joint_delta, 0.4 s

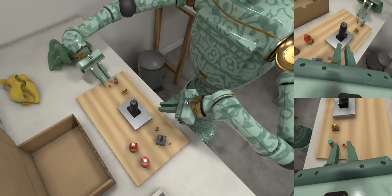R joints 87 34 -77 49 -88 108 -129, 600 -196 59, -21 73 -65, 96 29 1, 22. L joints 55 46 -40 129 -139 75 -9, 502 94 136, 49 -66 -57, -80 -60 0, 11. Torso joints 260. Base. Camera 729 306 697, -31 -42 -85, -83 56 2

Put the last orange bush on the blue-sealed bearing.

R479495507517502468522500 B500500500
